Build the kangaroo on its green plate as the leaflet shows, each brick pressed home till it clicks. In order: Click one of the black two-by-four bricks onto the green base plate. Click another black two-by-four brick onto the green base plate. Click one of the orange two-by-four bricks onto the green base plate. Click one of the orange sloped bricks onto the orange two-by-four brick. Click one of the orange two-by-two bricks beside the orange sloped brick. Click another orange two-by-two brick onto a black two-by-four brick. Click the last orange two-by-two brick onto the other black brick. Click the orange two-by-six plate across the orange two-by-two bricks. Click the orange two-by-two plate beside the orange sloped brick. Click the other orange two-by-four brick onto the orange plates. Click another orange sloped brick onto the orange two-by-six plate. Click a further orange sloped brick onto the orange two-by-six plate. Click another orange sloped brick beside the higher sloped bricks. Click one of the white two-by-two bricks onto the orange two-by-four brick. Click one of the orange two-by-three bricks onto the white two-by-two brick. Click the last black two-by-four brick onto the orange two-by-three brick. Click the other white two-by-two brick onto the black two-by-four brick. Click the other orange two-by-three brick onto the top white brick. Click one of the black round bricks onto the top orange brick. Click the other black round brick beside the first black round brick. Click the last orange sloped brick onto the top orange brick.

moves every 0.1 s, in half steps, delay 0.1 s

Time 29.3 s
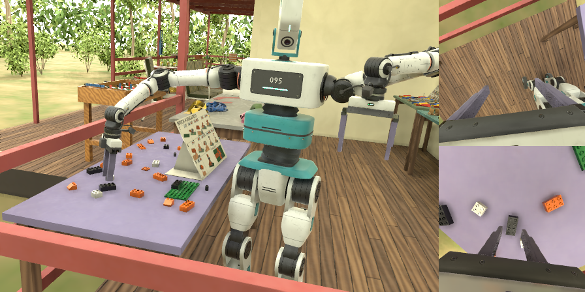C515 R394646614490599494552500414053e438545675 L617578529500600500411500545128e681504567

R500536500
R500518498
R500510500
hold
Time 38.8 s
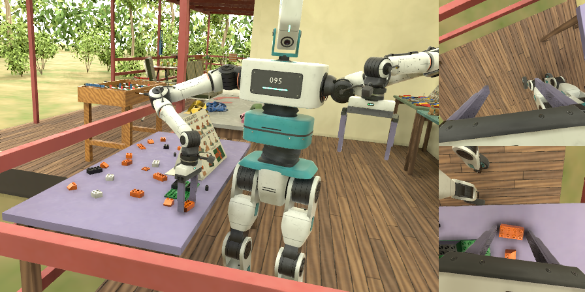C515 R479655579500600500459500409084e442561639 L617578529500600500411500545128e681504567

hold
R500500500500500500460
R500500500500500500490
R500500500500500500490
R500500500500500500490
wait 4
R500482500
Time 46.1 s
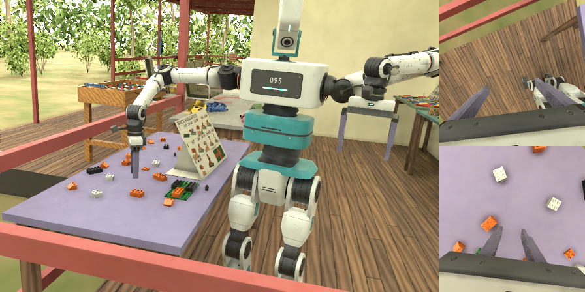C515 R419641621500600500476500597052e440540685 L617578529500600500411500545128e681504567

R453498513500576500500
R449498514502578500500
R447500514501578502500
R447500514500578502500e493498488
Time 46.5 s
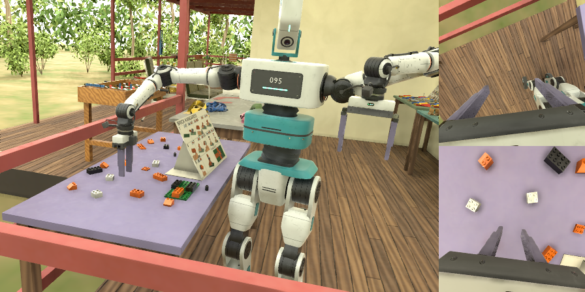C515 R409641624501600500534500594052e440541684 L617578529500600500411500545128e681504567

R445500515500574500500
R441500514500568500500
R453502515500554500500
R465500510500538502500
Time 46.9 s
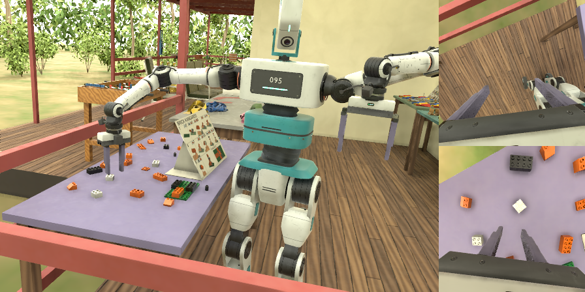C515 R396641627501600500578499563052e439542680 L617578529500600500411500545128e681504567

R482500506501518502500
hold
R498500500500500500500
hold
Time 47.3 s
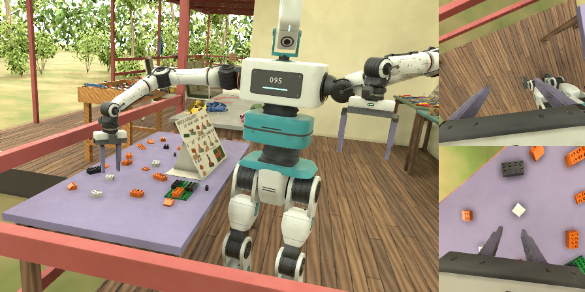C515 R393641628500600500585500553052e439542679 L617578529500600500411500545128e681504567

hold
hold
hold
B500500498
B500500491
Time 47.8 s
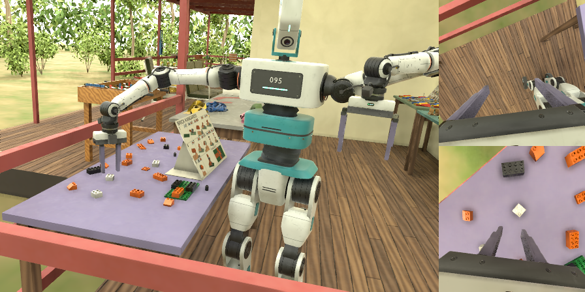C515 R393641628500600500585500553052e439542679 L617578529500600500411500545128e681504567

B500500481
B500500471
R500500502 L498500500 B500500461
B500500452
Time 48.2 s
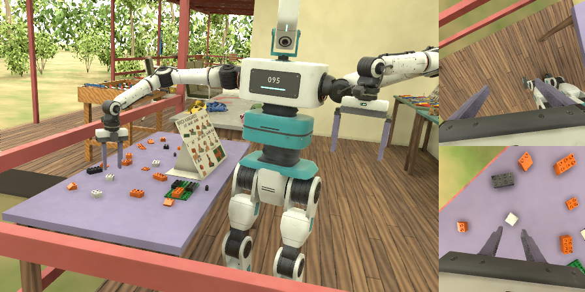C515 R393641643500600500589500545052e442542690 L607578525500600500415500552128e674504558

R501500504 B500500445
B500500438
L498500500 B500500432
B500500427
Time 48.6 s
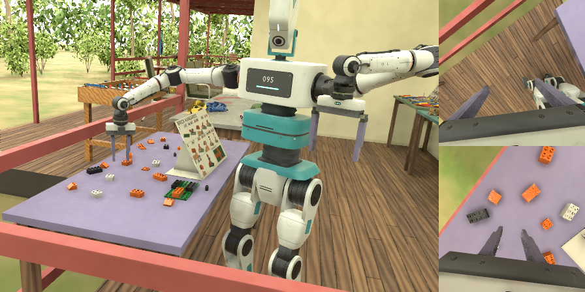C515 R396641677500600500596500528052e453542714 L584578521500600500426500567128e656503540

B500500424
R500500502 B500500422
B500500420
B500500420
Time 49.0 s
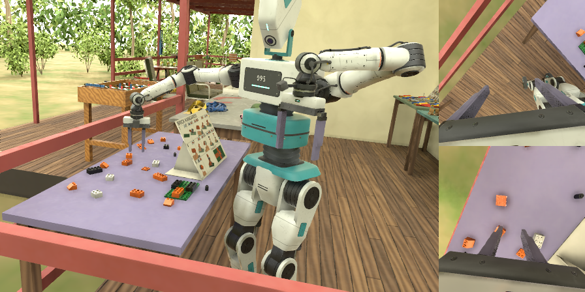C515 R407641713500600500600500508052e468542734 L559578521500600500441500581128e637503527

B500500422
B500500426
B500500430
B500500435
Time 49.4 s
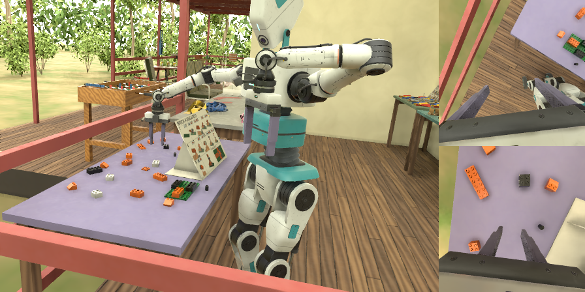C515 R430641753500600500598500482052e498542760 L528578529500600500464500593128e601503514

B500500441
B500500449
R499500498 B500500457
L502500500 B500500466
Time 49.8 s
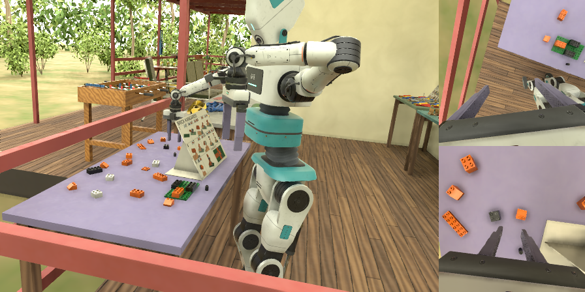C515 R450641774500600499594500466052e518542770 L510578537500600500480500598128e580503511

B500500476
B500500486
R499500498 L500500498
hold
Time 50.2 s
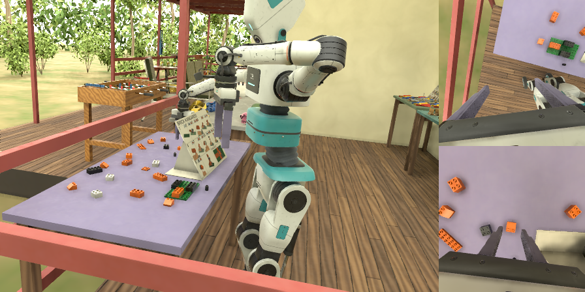C515 R456641780500600500592500462052e524542773 L505578541500600500484500599128e574503510

hold
hold
R500514500
R499530498
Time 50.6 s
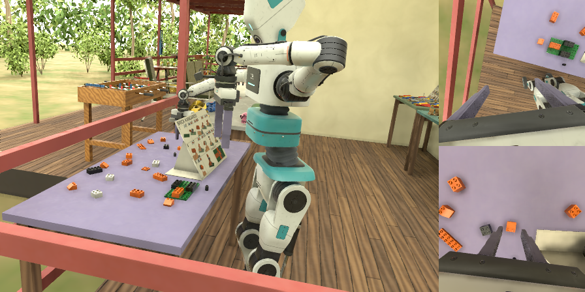C515 R456642780500600500592500462052e524542773 L506578540500600500484500599128e574504510

R499536498
R498534500
R500538500
R500540500
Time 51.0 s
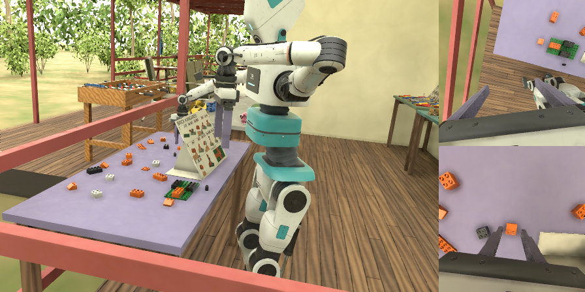C515 R456649779500600499592500462052e521545771 L506578540500600500484500599128e574504510

R500530500
R500514500
R500504500
hold
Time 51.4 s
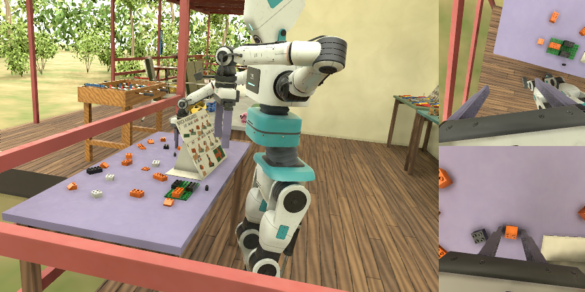C515 R456655779500600500592500462052e519548770 L506578540500600500484500599128e574504510

hold
R498500500500500500460
R500500500500500500460
R500500500500500500460
hold
R500500500500500500469
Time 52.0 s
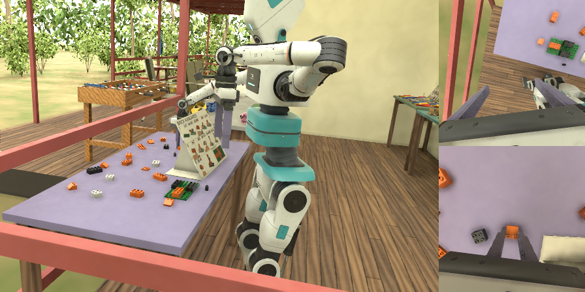C515 R456655779500600500592500462031e519548770 L506578540500600500484500599128e574504510

hold
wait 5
R498478500
R494458492500496500500
R473458458500484500500
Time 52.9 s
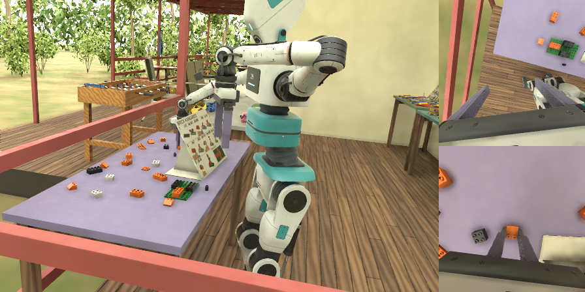C515 R456653779500600500592500462031e519547770 L506578540500600500484500599128e574504510

R451474422500468500500
R439486398500458500500
R438488394500452500500
R440488392500446500500
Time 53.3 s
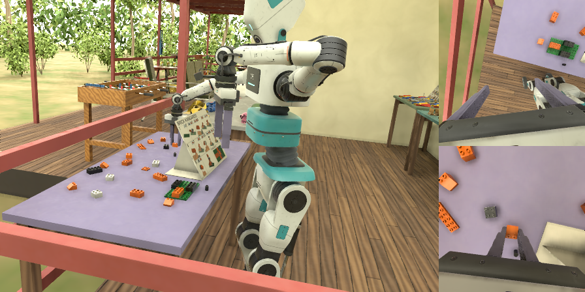C515 R445646762500600500599500486031e512548766 L506578540500600500484500599128e574504510

R443490391500444500500
R446492388500440500500e440508452
R452494385500438500500e441506448
R459494383500436502500
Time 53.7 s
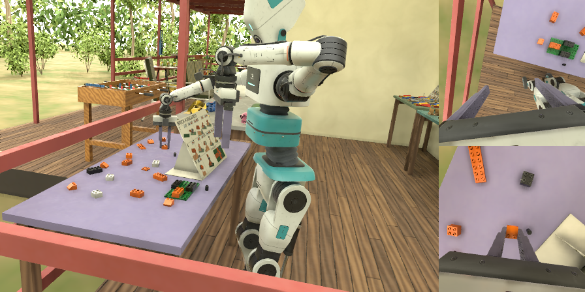C515 R434644741500600500597500525031e502550759 L506578540500600500484500599128e574504510

R464494382500434502500
R470492381500430502500
R479494379500430500500
R487496377500428500500
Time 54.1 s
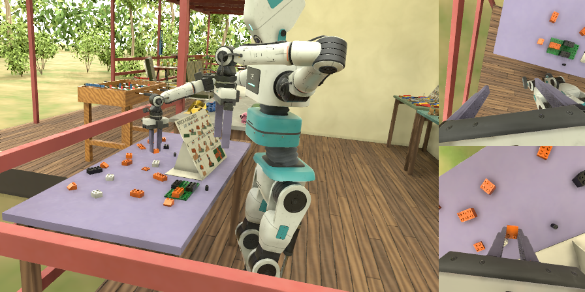C515 R426643715500600500572500569031e491552746 L506578540500600500484500599128e574504510

R496494375500428500500
R506494376500428500500
R514496378498428500500
R522498380498428500500
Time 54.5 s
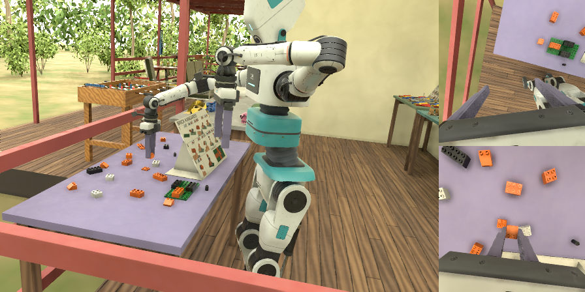C515 R425641688500600500526500597031e482553732 L506578540500600500484500599128e574504510

R531498382500428500500
R540496382500430500500
R547496384498432500500e484494438
R553498387498434500500
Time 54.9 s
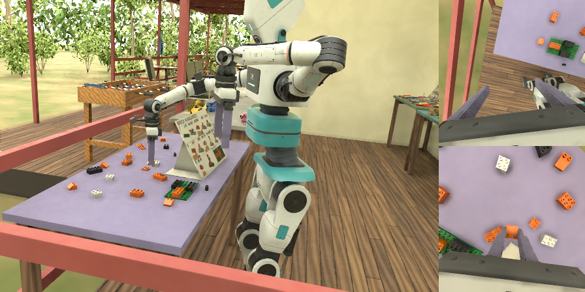C515 R433641658500600500465500594031e477554714 L506578540500600500484500599128e574504510

R560500391500436500500
R565502395500438500500
R569502398498440500500
R572502400498444500500
